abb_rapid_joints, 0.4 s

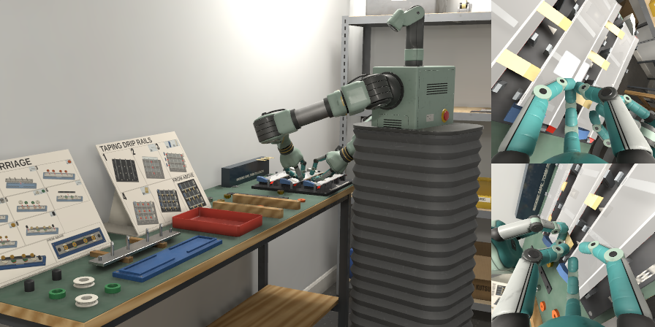R joints 61 13 -110 127 45 -127 -34, 425 27 46, 79 19 -59, -57 -15 -81, 18, tips 0 -15 146, 17 9 147, -14 8 146. L joints 66 37 -86 98 -106 59 -58, 487 42 36, 2 -60 -80, -11 -80 59, 1, tips 0 9 146, 11 2 147, 0 -5 145. Torso joints 437. Base. Camera -1115 2051 505, 68 -72 -16, -73 -69 0
T_ROB_R: MoveAbsJ [61.5,12.7,-110.3,126.8,44.6,-127.3,-33.6], vmax, fine, tool0;
T_ROB_R: g_MoveTo 18.0;
T_ROB_R: Set_thumb [0.0,-15.5,146.3];
T_ROB_R: Set_index [16.6,9.3,147.0];
T_ROB_R: Set_middle [-14.4,8.2,146.3];
T_ROB_L: MoveAbsJ [66.1,36.7,-86.2,98.0,-106.3,58.6,-58.2], vmax, fine, tool0;
T_ROB_L: g_MoveTo 0.6;
T_ROB_L: Set_thumb [0.0,8.9,146.3];
T_ROB_L: Set_index [11.1,2.2,146.7];
T_ROB_L: Set_middle [0.0,-4.7,144.7];
Set_torso [436.6];
Set_base [0.0,0.0,0.0];

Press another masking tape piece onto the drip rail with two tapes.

T_ROB_R: MoveAbsJ [60.3,13.0,-107.8,129.9,48.0,-132.7,-32.7], vmax, fine, tool0;
T_ROB_R: g_MoveTo 16.2;
T_ROB_R: Set_thumb [0.0,-14.8,146.2];
T_ROB_R: Set_index [14.5,7.8,146.2];
T_ROB_R: Set_middle [-14.9,8.9,146.3];
T_ROB_L: MoveAbsJ [65.4,36.5,-86.3,97.7,-106.7,58.0,-58.2], vmax, fine, tool0;
T_ROB_L: g_MoveTo 0.0;
T_ROB_L: Set_thumb [0.0,5.7,145.1];
T_ROB_L: Set_index [6.8,3.1,144.6];
T_ROB_L: Set_middle [-0.4,-3.5,144.1];
Set_base [0.0,0.1,0.0];
